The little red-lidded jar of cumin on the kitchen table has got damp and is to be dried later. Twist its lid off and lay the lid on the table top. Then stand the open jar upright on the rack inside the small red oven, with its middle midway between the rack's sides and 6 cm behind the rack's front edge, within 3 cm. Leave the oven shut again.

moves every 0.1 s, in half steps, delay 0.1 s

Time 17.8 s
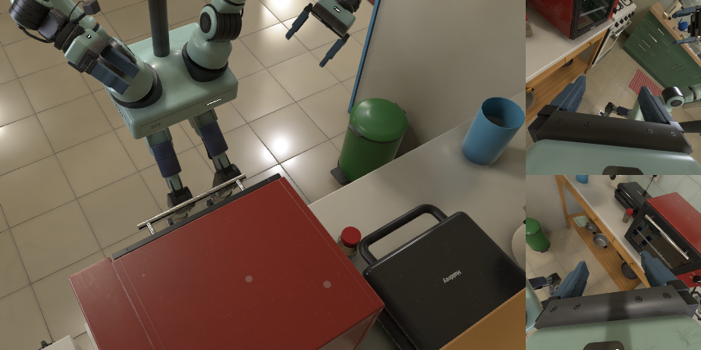C554 R440692449579555474499458409094e363676531 L535700486438553442422467553094e515671569

hold
R502498499500502500500
R503494498500506500497
R510480490498518501500
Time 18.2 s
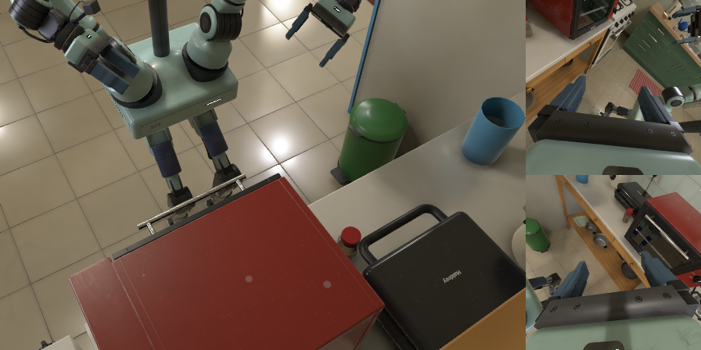C554 R440692449579555473499458409094e363676531 L535700486438553442422467553094e515671569

R515464480498534501495
R527444469497550502500
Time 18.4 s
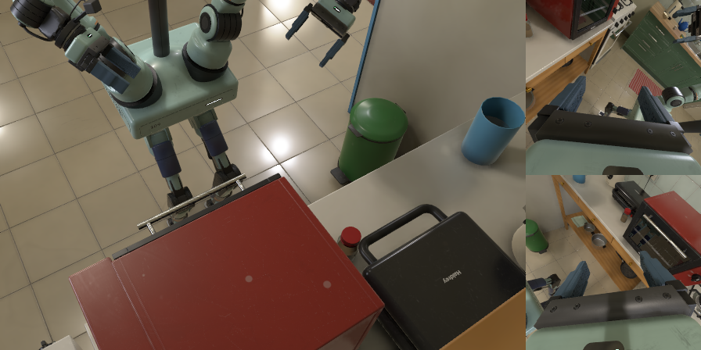C554 R441691448578556470496458410091e364675532 L535700486438553442422467553094e515671569

R536430459498564504493
R553428451502566506500
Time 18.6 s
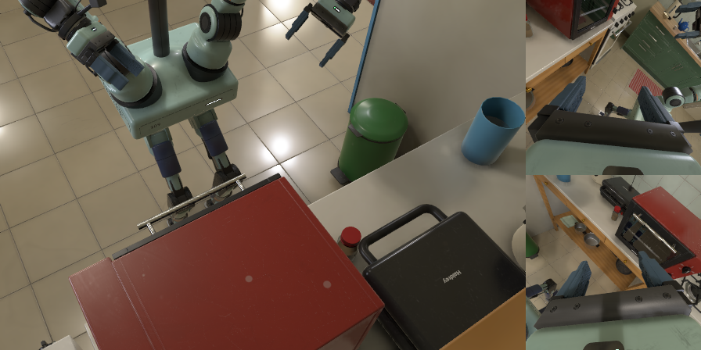C554 R443684445570556455479456412079e373671537 L535700486438553442422467553094e515671569

R567436443508562507491
R582458436515544506500
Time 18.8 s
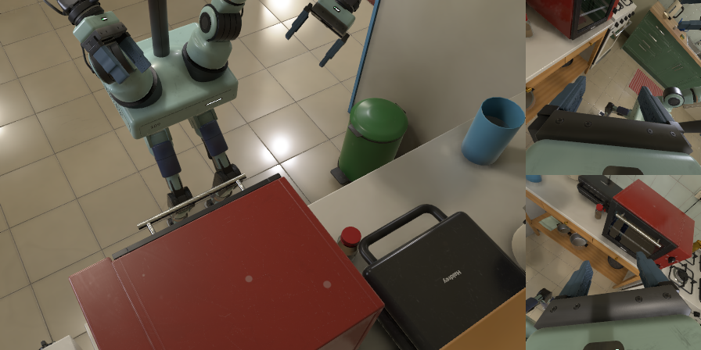C554 R447679442561557445466456417079e379669538 L535700486438553442422467553094e515671569

R594484429521524507492
R596516425522498508500
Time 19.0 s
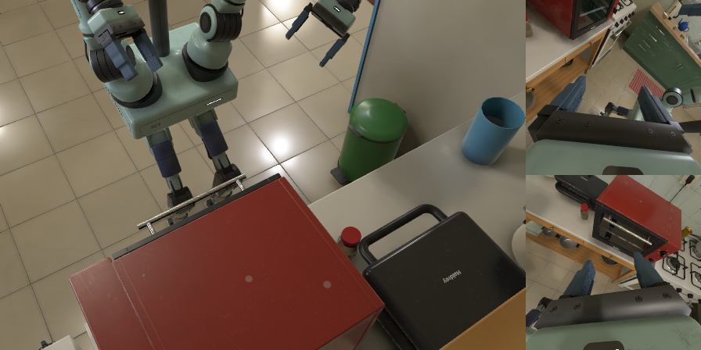C554 R454674436549561438453458422070e391665534 L535700486438553442422467553094e515671569

R591542421520476512492
R575564418511456514500
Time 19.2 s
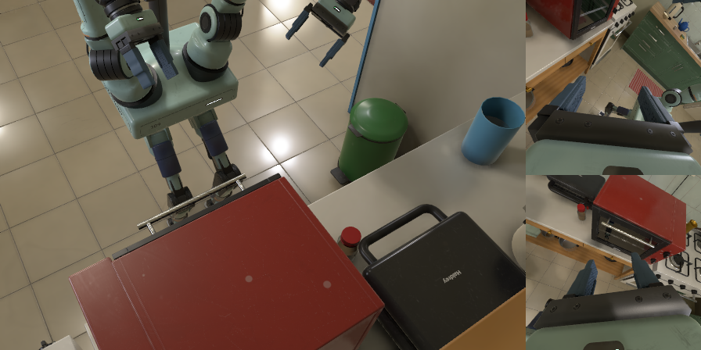C554 R463675429546567442453463420062e397663522 L535700486438553442422467553094e515671569

R557576414502444516494
R536582410487438515500
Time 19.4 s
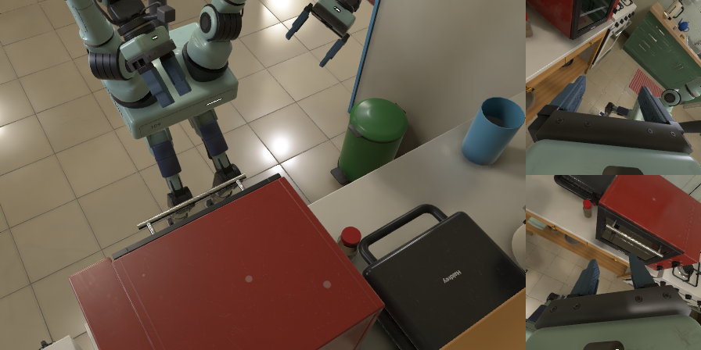C554 R470680422549572451464465413054e398665506 L535700486438553442422467553094e515671569

R517582408473436514495
R495574410457440511500
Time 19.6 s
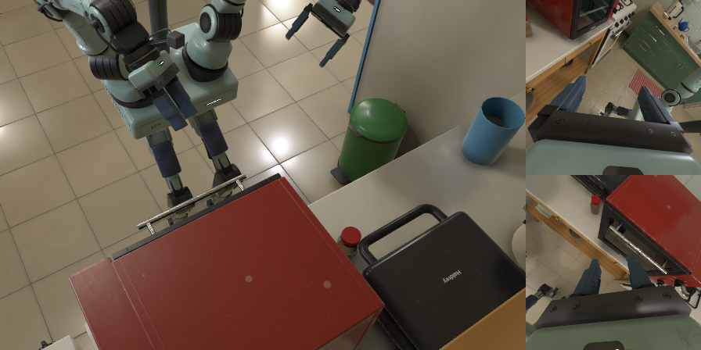C554 R474688414554574459483462409048e396671491 L535700486438553442422467553094e515671569

R476564412447446506496
R465552416439452500500
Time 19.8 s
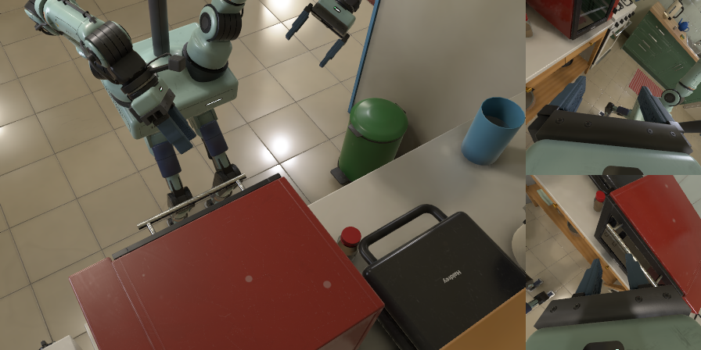C554 R474695405559571462503452413043e395674484 L535700486438553442422467553094e515671569

R455540421434458493497e458514492
R459532425435464492500e447526481
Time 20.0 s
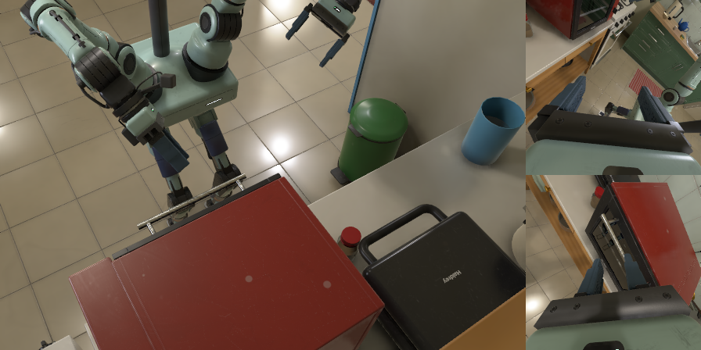C554 R471700398565564460516437424039e392675483 L535700486438553442422467553094e515671569

R467528432441472493500e440542463
R490526442457480493500
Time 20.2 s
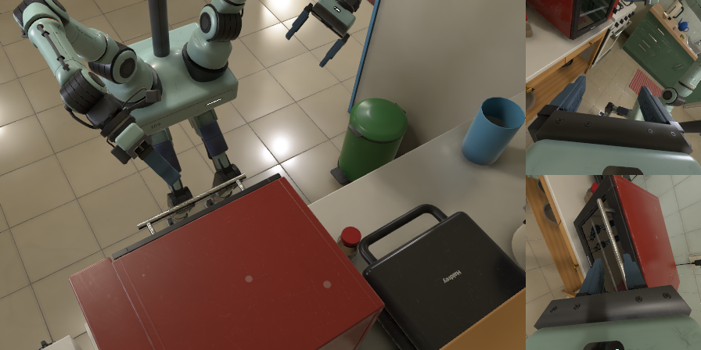C554 R467703391572554456522422441036e388677481 L535700486438553442422467553094e515671569

R516528452473488495500
R534528463486494498500
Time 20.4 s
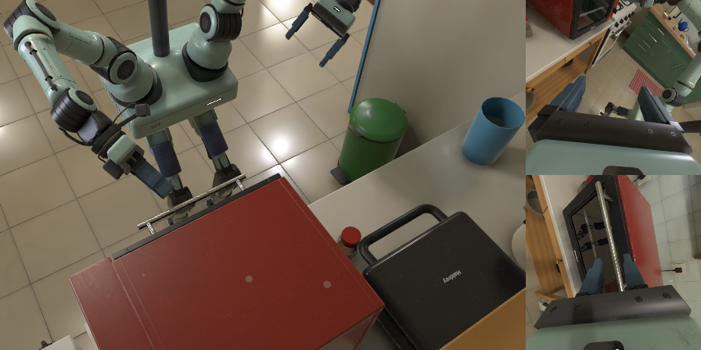C554 R465706384577544453524413457036e382684474 L535700486438553442422467553094e515671569

R543526471
R535518480
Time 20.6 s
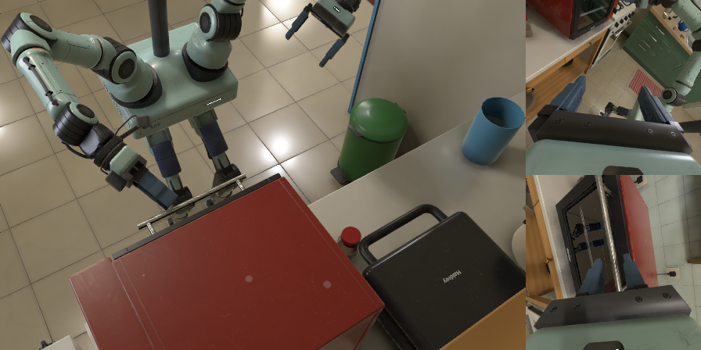C554 R468708381578542453524411461036e382686472 L535700486438553442422467553094e515671569

R521510488
R509504495
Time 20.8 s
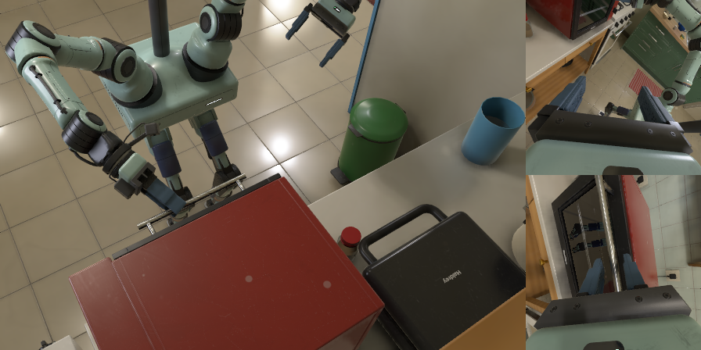C554 R472710379578542453524411462036e385688469 L535700486438553442422467553094e515671569

R502502499500500500464
hold
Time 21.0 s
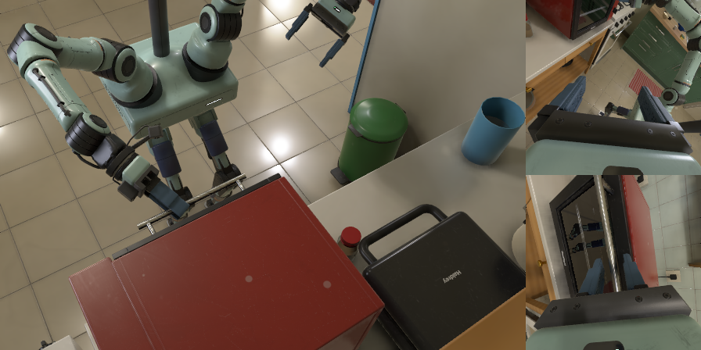C554 R473710379578542453524411461036e385688468 L535700486438553442422467553094e515671569

hold
R500502500
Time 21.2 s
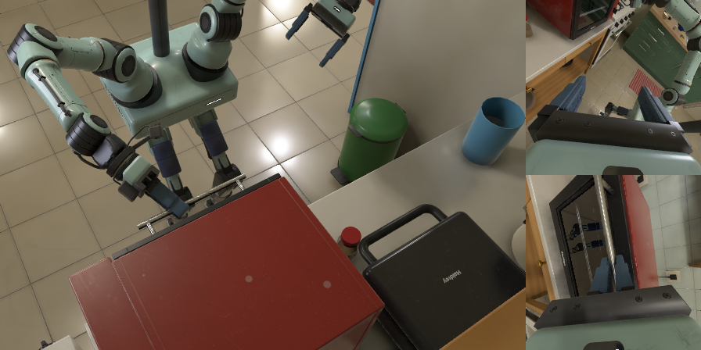C554 R473710379578541453524411462011e385688468 L535700486438553442422467553094e515671569

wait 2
R497502505
R493504513499500498500
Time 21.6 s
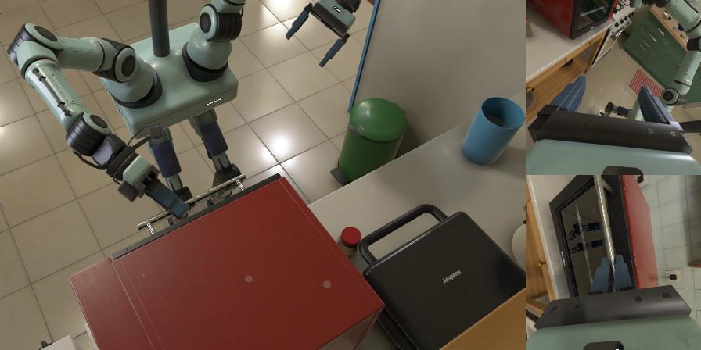C554 R473710379578541453524411462012e385688468 L535700486438553442422467553094e515671569

R482508529496500498500
R473516547495500497500
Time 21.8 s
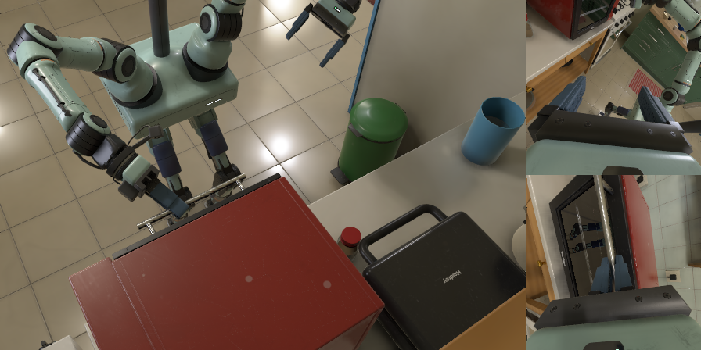C554 R473710379578541452524411462012e385688469 L535700486438553442422467553094e515671569

R461526561493498495500
R461534564492498493500
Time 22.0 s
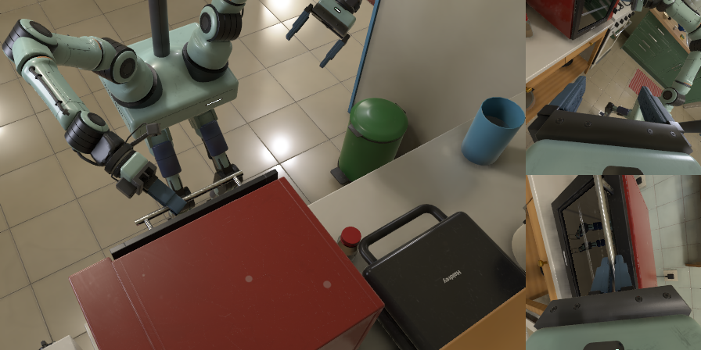C554 R470712384579538451522409465012e378686474 L535700486438553442422467553094e515671569

R458544569492500493500
R454556574491500495500
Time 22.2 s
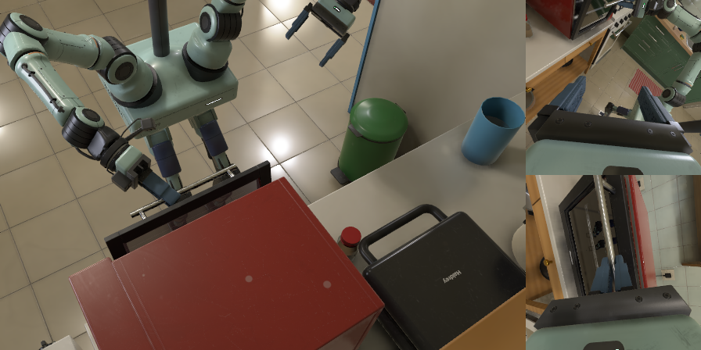C554 R467714388580535450520408468012e374687476 L535700486438553442422467553094e515671569

R452572578489500493500
R454582574488498491500
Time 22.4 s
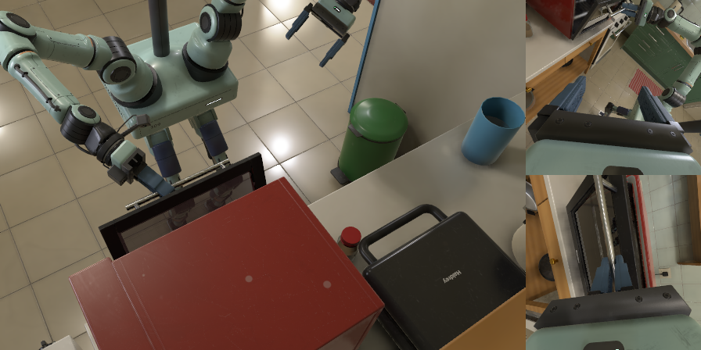C554 R463718395580531449518406471012e366689479 L535700486438553442422467553094e515671569

R456592567488498491500
R463600560488498491500
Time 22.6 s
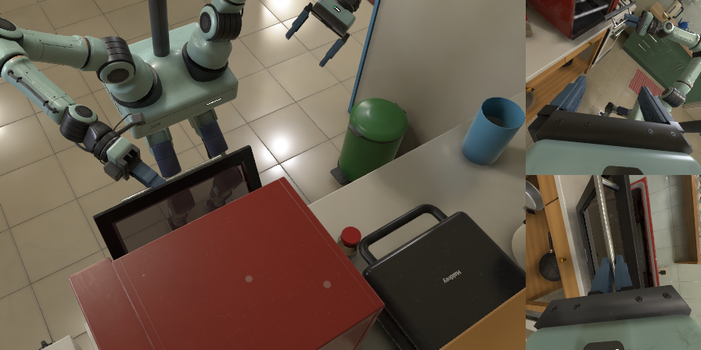C554 R458724402581527447516404475012e356696482 L535700486438553442422467553094e515671569

R467606552488500491500
R472612542488500491500
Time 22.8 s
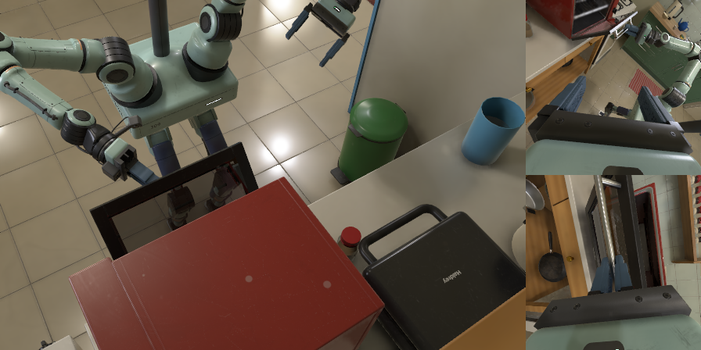C554 R454735409582521446512403481012e344712483 L535700486438553442422467553094e515671569

R479612532488500491500
R484608522488500491500
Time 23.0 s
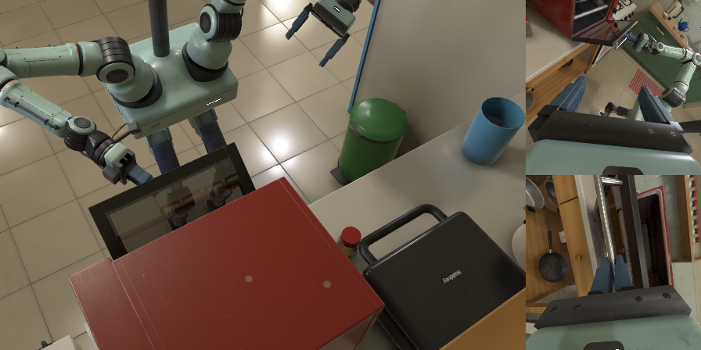C554 R452742412582517446510402484012e341718483 L535700486438553442422467553094e515671569

R490602513489500493500
R495592507489500493500
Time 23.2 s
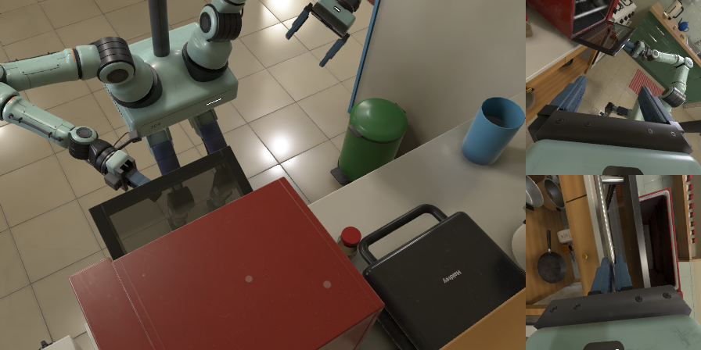C554 R450752415583513445507401488012e337732482 L535700486438553442422467553094e515671569

R498580501491500495500
R500568497493500495500
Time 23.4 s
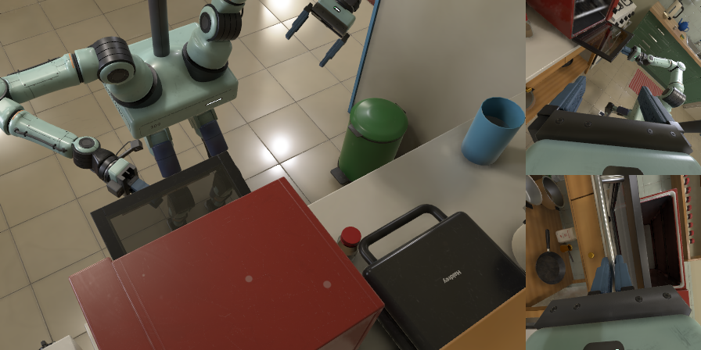C554 R450762416583507445504400493012e336751484 L535700486438553442422467553094e515671569

R502552496
R503536498499500498500
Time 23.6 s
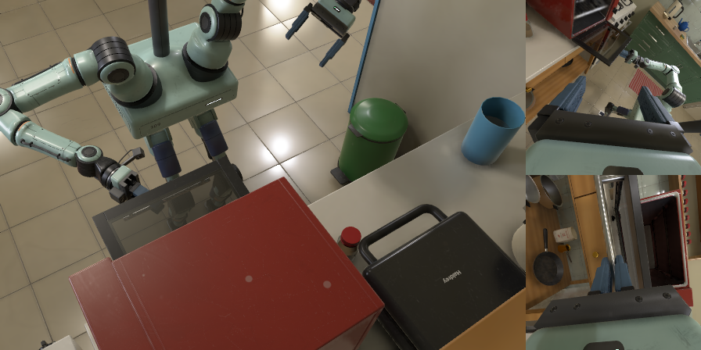C554 R450768415583504445503400496012e336759485 L535700486438553442422467553094e515671569

hold
R502508499500500500516
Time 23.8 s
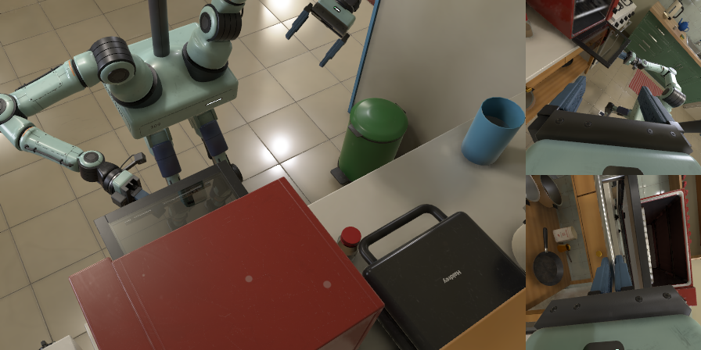C554 R450771415583504444502400496012e337761485 L535700486438553442422467553094e515671569

hold
hold
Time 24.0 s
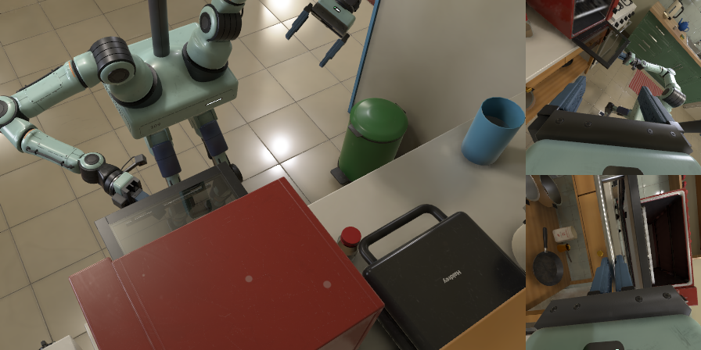C554 R450771415583503444502400497026e337762485 L535700486438553442422467553094e515671569

hold
hold
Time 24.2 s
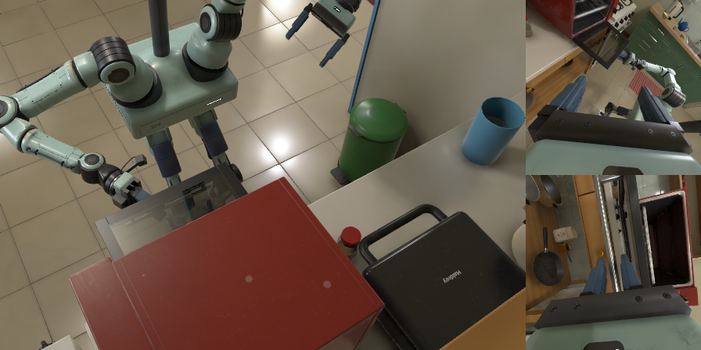C554 R450772415583504444502400497028e337762485 L535700486438553442422467553094e515671569

hold
R497500502 L502502499494506492500
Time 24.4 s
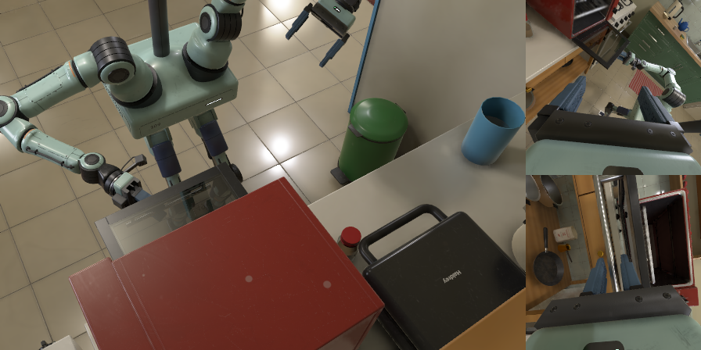C554 R450772415583504444502400496028e337762485 L535700486438553442422467553094e515671569

R491498507 L503504498487516480500
R475498517 L506506498473534463500
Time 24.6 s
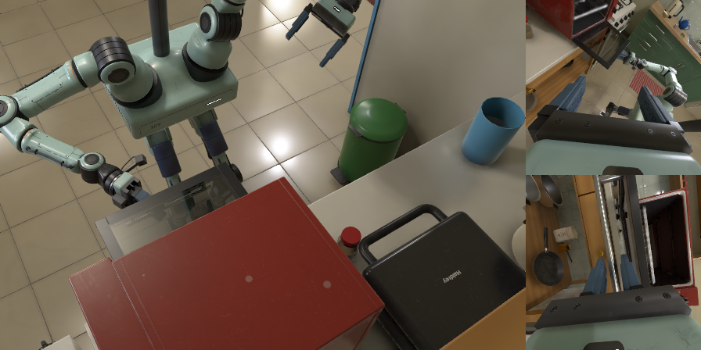C554 R450772415583504444502400496028e337762485 L535700486438553442422470555094e515671569

R461496528 L509508495458550447500
R447492539503498500500 L513512495444566432500
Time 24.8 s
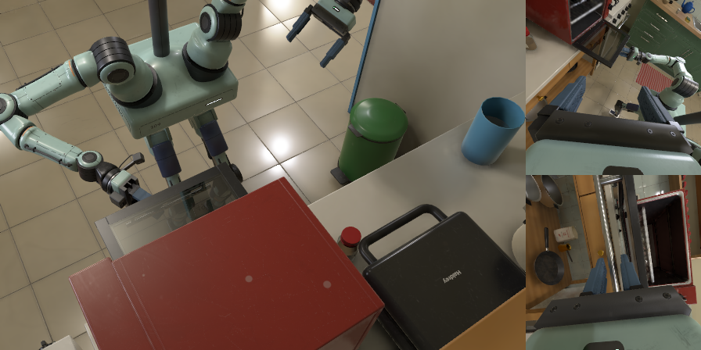C554 R448771417583504444502400496028e336762487 L536700486439556444426485566094e515671568

R444482542507496499500 L515512493437576423496
R453458531517492499500 L518516494433584418500
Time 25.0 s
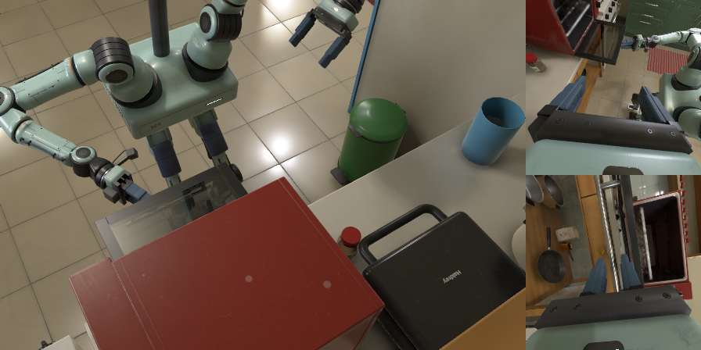C554 R443770421583505445502400495028e333761493 L537702485440559447442514580094e516672566

R473432514529490498500 L521518491433590418494
R499406498542486498500 L523518490437592420500
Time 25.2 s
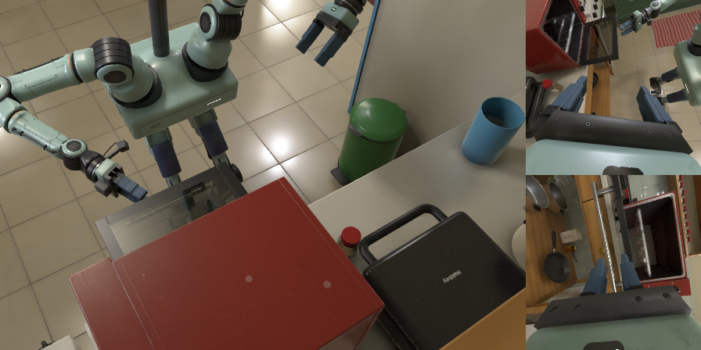C554 R438764423585509448502401487028e329751499 L539703484443565450481549585088e517672563

R524396491548486496509 L524520489438594421497
R555406495548490490500 L525520490441594422500
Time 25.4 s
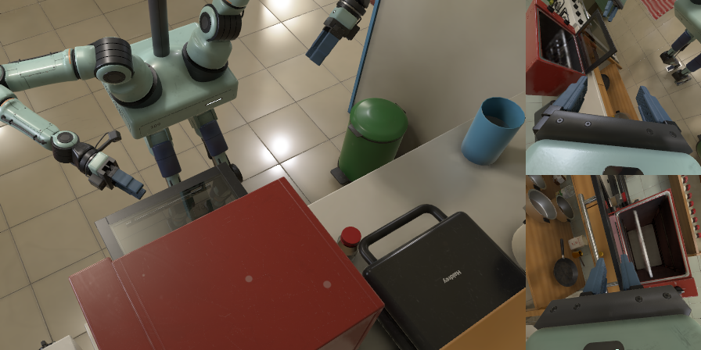C554 R439758423587514453502403476028e329744498 L541705484445568453509562578085e518673562

R581426503547498486512 L527522489442596423500
R607452510545506483500 L527520489446596425500
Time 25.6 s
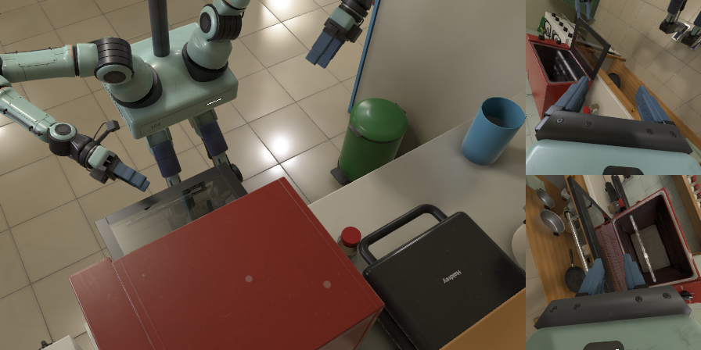C554 R444749423589518457500408461048e332730494 L543706483448573455546568558085e519674560

R626470515542512479512 L527520489450596427495
R637480519540516479500e579468397 L527520492454596429500
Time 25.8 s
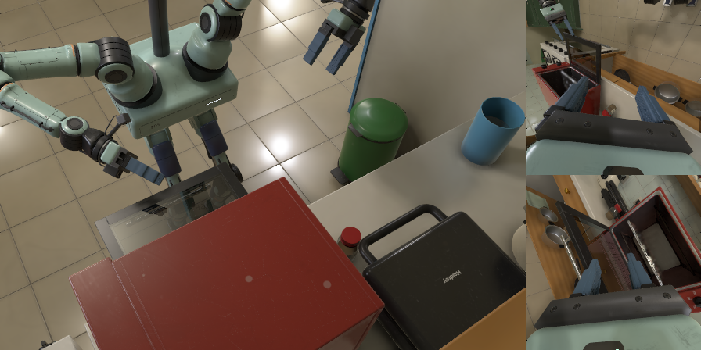C554 R454745424589519458494414449060e337722488 L545708482453577458574561528080e520674558

R638484521540518479511e594474393 L525520493457596432497
R638484521540518479500 L525520493461594434500
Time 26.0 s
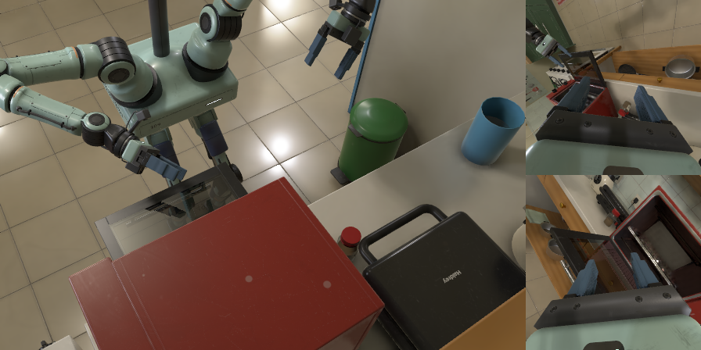C554 R467743425588519456486422439071e344719478 L548710481458581460590544496077e520675557

R638486521541518478512 L526518495464594434500
R638486521541518478500 L523518494469594435500
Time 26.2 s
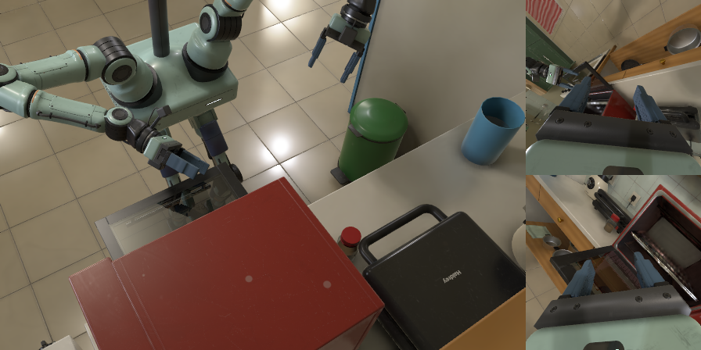C554 R479742427587519454477432430083e353717469 L550712480463585461591523464077e520675556

R637486519541520481510 L520518497473594437495
R635490511540520479500 L519516498479594440500
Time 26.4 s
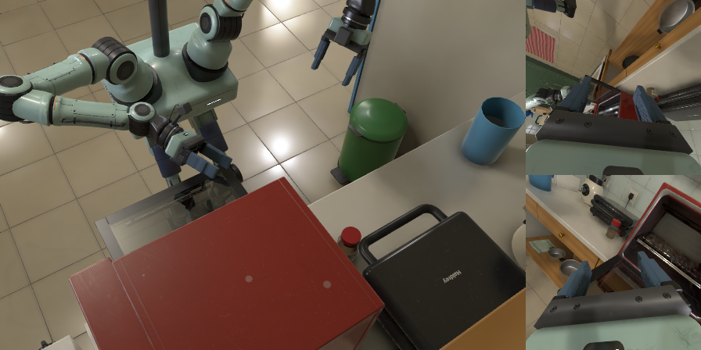C554 R492740429585519451469443424093e364718459 L552714480470588463578501438072e520675556

R632494496538520480500 L518514501481594444500
R625506471535520480500 L518514501485594446500
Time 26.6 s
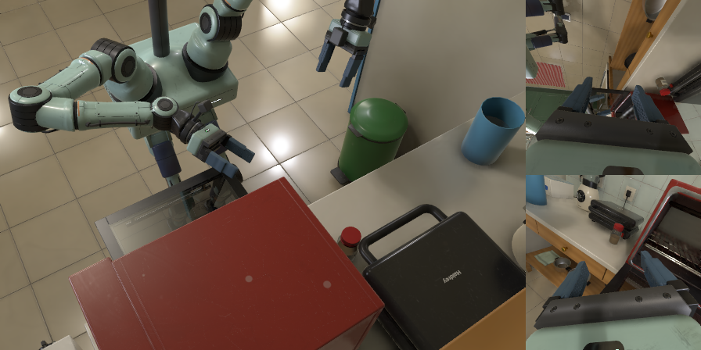C554 R507739429583520448459459419094e384720449 L555715480477591465549480415072e520675556

R619516447532522482500 L516514500486594447497
R614526428528522483500 L512512503489596450500
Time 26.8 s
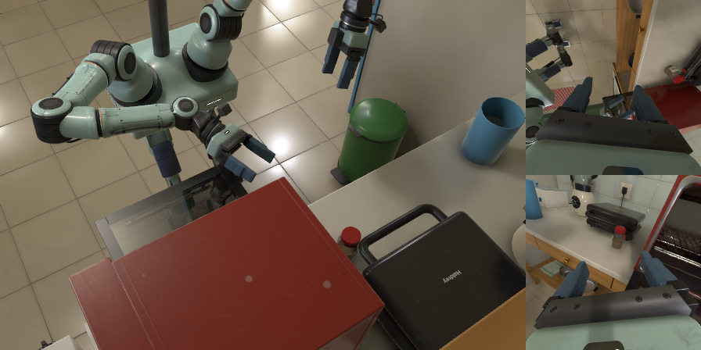C554 R515739427581520446453467418094e391722447 L556716480481592467526472408069e520675556

R613532417526522485500 L511510504493596452500
R609534412526524485500 L510508503495590458500
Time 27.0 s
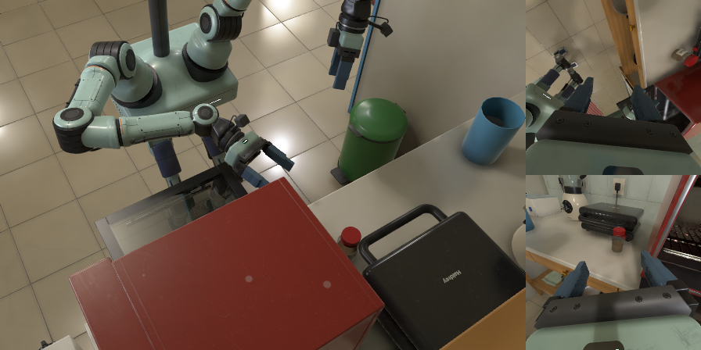C554 R528742418578521441444479419094e408730444 L557718480487594469484467407069e519674557

R606534412526524485500 L508508504497580464497
R593532422522520486500 L507506502500562474500
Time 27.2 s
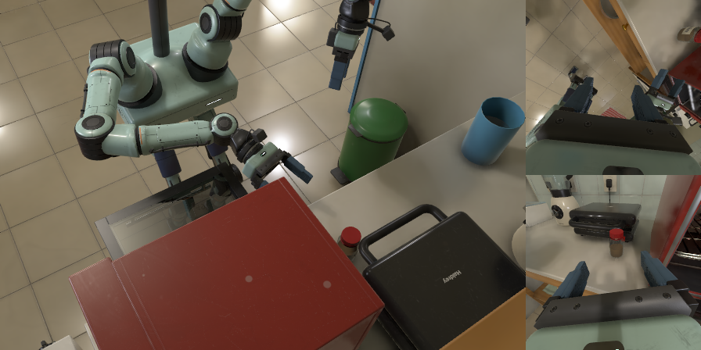C554 R536744412575522438439487422094e414732444 L558718480490595471463469413066e519674557

R578530434517516489500 L505504503502542480500
R551522455512512493500 L504504502503524488500
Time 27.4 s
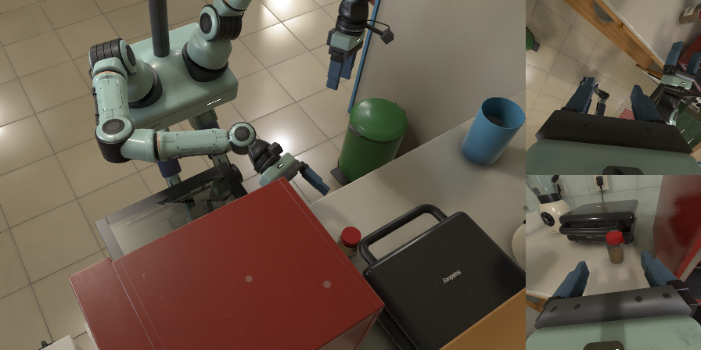C554 R546747404572523435433497426094e429738446 L558719481493596473442474423066e519674556

R527514473
R511510489502504499500 L501502502500504497500
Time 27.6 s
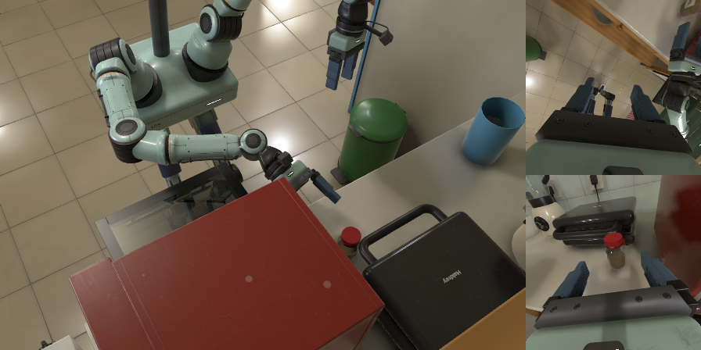C554 R548748401571524433431500427094e432738447 L559719481494596474438476425066e519674556

R503506495 L500500500
hold
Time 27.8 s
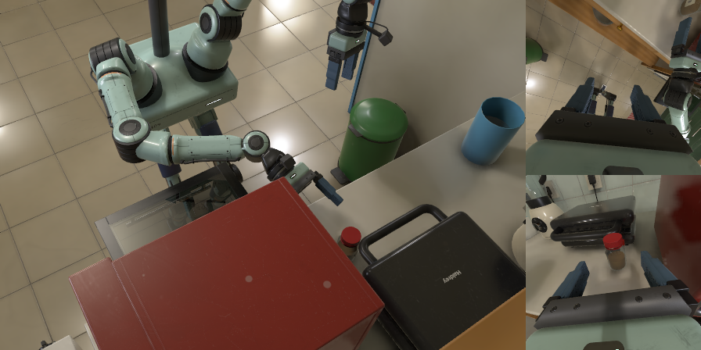C554 R549748401570524433431500428094e434739447 L559719481495596474437476426066e519674556

R499502498500500500500
hold
hold
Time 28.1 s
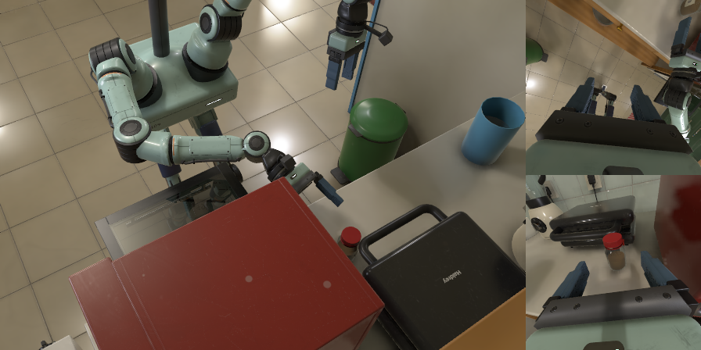C554 R549748400570524433431500428094e434739447 L559719481495596474437476426066e519674557

hold
R503502498
R506504495500500500496
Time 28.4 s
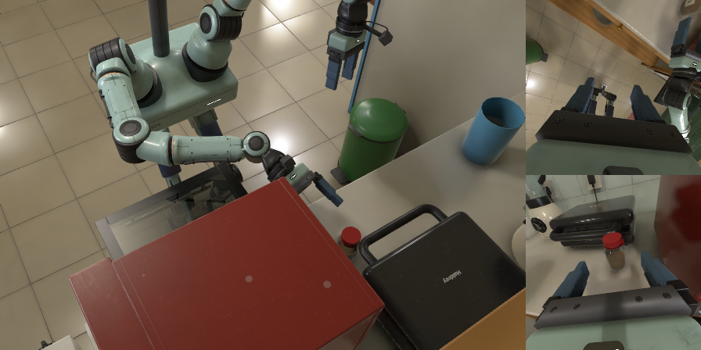C554 R549749400570524433431500428094e434739447 L559719481495596474437476426066e519674557

R514508486
R524514476500500500492
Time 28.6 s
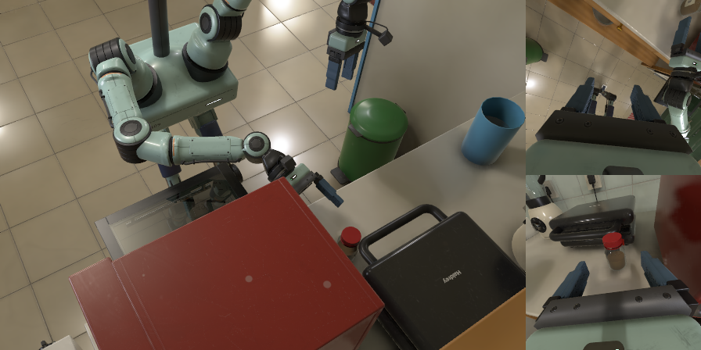C554 R550749400570524433431500428092e434740447 L559719481495596474437476426066e519674557

R537520466
R543524458500500500494
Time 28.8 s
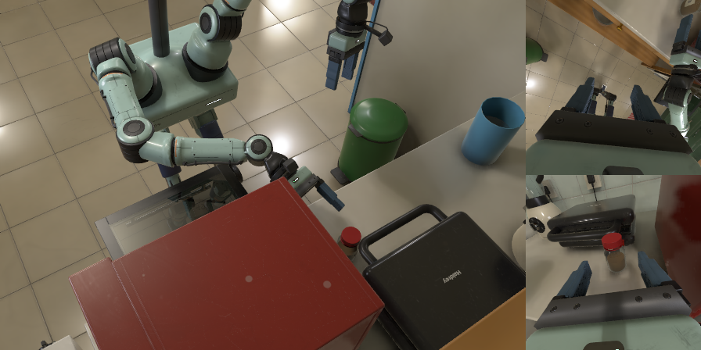C554 R552750397570524433431500428084e439741449 L559719481495596474437476426066e519674557

R548526455
R547526453500500500496
